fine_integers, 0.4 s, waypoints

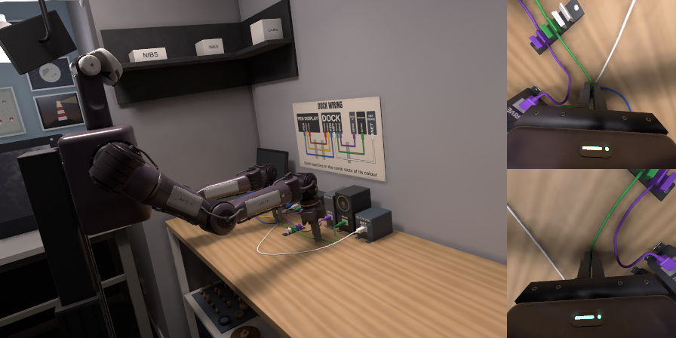R 665 -95 18, 9 -4 -99, 75 66 4, 3. L 638 154 20, 7 -4 -100, -83 55 -8, 6. Base. Camera 71 -1085 554, 36 91 -22, 91 -40 -15
66482,-9502,1754,12507,27693,-19,262,63801,15354,1956,-14659,27268,-1009,604,0,0,0

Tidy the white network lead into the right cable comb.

66493,-9503,1751,12495,27694,-28,3162,63862,15328,1982,-14637,27277,-1023,3072,-4,-9,-3
